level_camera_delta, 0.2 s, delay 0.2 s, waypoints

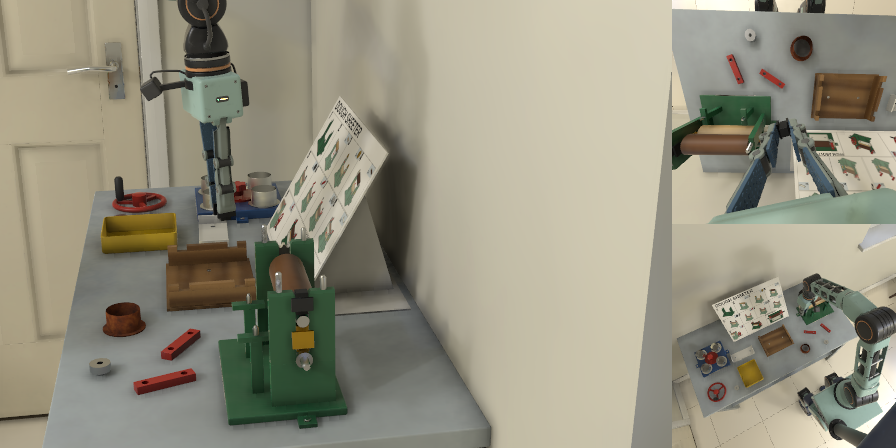R -170 434 1360, 5 100 2, -44 1 90, 20. Base. Camera 658, 0 33 94, 100 1 0

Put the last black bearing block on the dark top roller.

R579469454500529499480 B500500500
